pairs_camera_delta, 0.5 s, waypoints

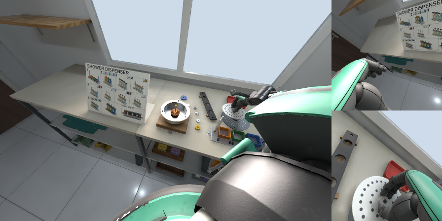R 416 -9 668, -1 67 74, 31 -71 64, 18, tips 15 31 124, 24 63 125, 7 65 125, -10 42 56, -22 42 51. L -363 18 203, -2 69 72, 53 62 -58, 96, tips 15 12 123, 21 -106 124, 4 -106 125, -13 -107 122, -28 -104 102. Base. Head -32 45. Camera 556, 2 -69 -72

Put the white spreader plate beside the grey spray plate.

R: position x=+33 y=+25 z=+10 rotation rx=-0.1 ry=+5.1 rz=+5.4 grip=-15 thumb thumb_x=+1 thumb_y=+13 thumb_z=-4 index index_x=-1 index_y=-6 index_z=-2 middle middle_x=+0 middle_y=-8 middle_z=-3 ring ring_x=+0 ring_y=+0 ring_z=+0 little little_x=+1 little_y=-1 little_z=+1 | L: position x=+0 y=+0 z=+0
